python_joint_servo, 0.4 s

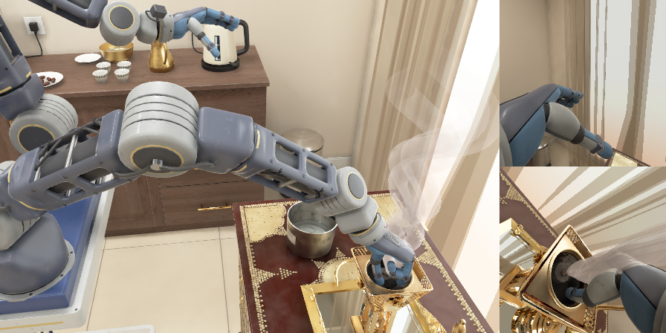R joints 24 54 29 80 98 -30 -117, 874 -250 206, 1 -20 -98, 98 -21 5, 11, tips 13 23 105, 12 56 106, 5 37 60, -8 34 53. L joints -3 -21 -2 142 39 -26 18, 610 161 541, 82 -27 -50, -49 -78 -39, 81, tips 13 10 103, 18 -89 104, 3 -89 105, -11 -90 102. Torso joints 606. Camera 550 -744 833, 10 81 -57, 99 -13 0
right.servo_j([0.413, 0.941, 0.502, 1.392, 1.702, -0.528, -2.039])
right.gripper.move(0.011)
right.move_thumb(0.013, 0.023, 0.105)
right.move_index(0.012, 0.056, 0.106)
right.move_middle(0.005, 0.037, 0.060)
right.move_ring(-0.008, 0.034, 0.053)
left.servo_j([-0.051, -0.369, -0.038, 2.474, 0.675, -0.457, 0.315])
left.gripper.move(0.081)
left.move_thumb(0.013, 0.010, 0.103)
left.move_index(0.018, -0.089, 0.104)
left.move_middle(0.003, -0.089, 0.105)
left.move_ring(-0.011, -0.090, 0.102)
torso.move(0.606)

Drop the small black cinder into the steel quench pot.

right.servo_j([0.453, 0.872, 0.582, 1.388, 1.811, -0.583, -2.156])
right.gripper.move(0.000)
right.move_thumb(0.012, 0.026, 0.104)
right.move_index(0.013, 0.053, 0.105)
left.servo_j([-0.053, -0.368, -0.040, 2.477, 0.671, -0.461, 0.319])
torso.move(0.607)
